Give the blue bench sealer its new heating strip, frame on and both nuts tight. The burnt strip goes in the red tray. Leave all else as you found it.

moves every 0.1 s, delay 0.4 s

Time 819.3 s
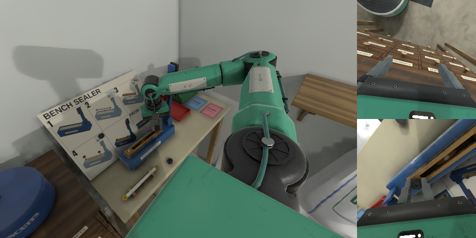C543 R479635382500600500407500464024e572561376 L376621189501600500444501417110e407566099 E444543

R501500500501556500500
R501501499500557500500
R501500499500556500500e492500503
R501500499500556500500
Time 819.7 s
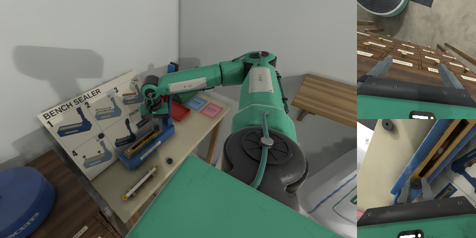C543 R479635382500600500400500497024e572561376 L376621189501600500444501417110e406566099 E444543

R500500499501556500500
R501501499501553500500
R501500499500544500500
R501500499500530500486
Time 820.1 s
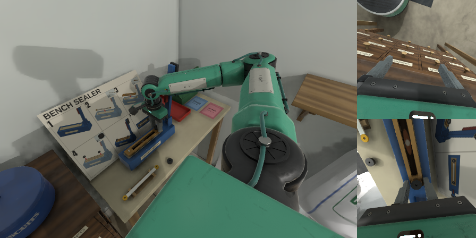C543 R479636382500600500431500573034e572561376 L376622189501600500444501417110e407566099 E444543

R501500500500506500500
R501500499500482500500e493499503
R501500499500462500500
R501500499500449500494
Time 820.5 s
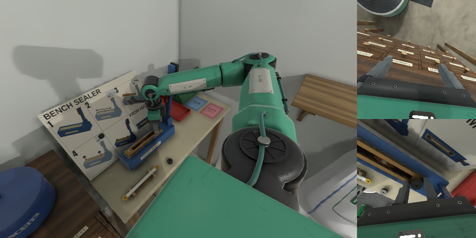C543 R479636382500600500501500600034e572562375 L376622189501600500444501417110e407566099 E444543

R501500499500445500500
R501500499500444500500
R501500499499444500500e493500503
R501500499499444500500
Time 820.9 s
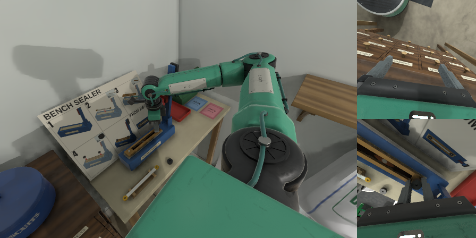C543 R479636382500600500482500598024e572562376 L376622189501600500444501417110e407566099 E444543

R501500499499444500500
R501500499499446500500
R501500499499456500500
R501500499500470500510e491497504
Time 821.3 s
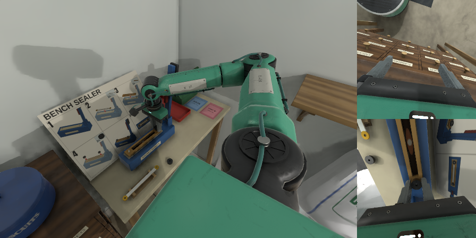C543 R479636382500600500415500553024e572562375 L376622189501600500444501417110e407566099 E444543

R501500499500494500500
R500500499500518500500
R501500499500538500500
R501500499500550500500
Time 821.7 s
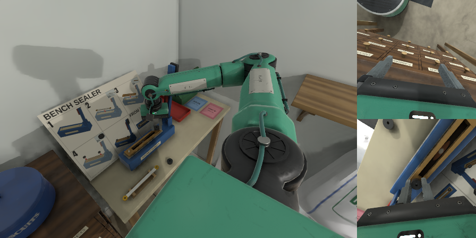C543 R479636382500600500402500480024e572562375 L376622189501600500444501417110e407566099 E444543

R501500500500555500500
R500501500500556500500
R501501500500556500500
R501500499500555500500
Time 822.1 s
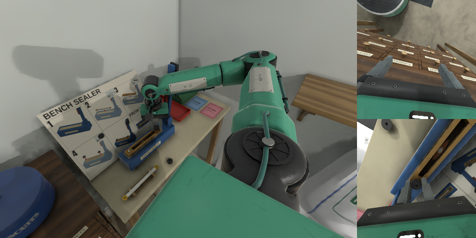C543 R479635382500600500401500489024e572561375 L376621189501600500444501417110e407566099 E444543

R501500499501556500500e492500503
R501500499501554500500
R501500500500544500500
R501500499500530500486
